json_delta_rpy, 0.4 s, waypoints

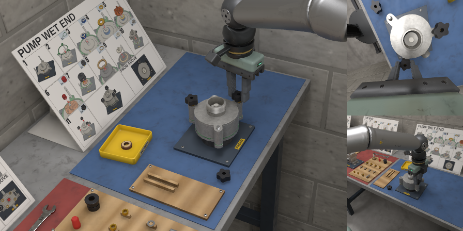R 472 -302 977, 0 0 -100, 98 -21 0, 28. Camera 71 607 1714, 43 -65 -62, -87 -49 -8

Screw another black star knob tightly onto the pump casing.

{"arm": {"position": {"x": 1.4, "y": 0.2, "z": 0.0}, "rotation": {"roll": 0.0, "pitch": 0.0, "yaw": -14.3}, "grip": 0.00}}
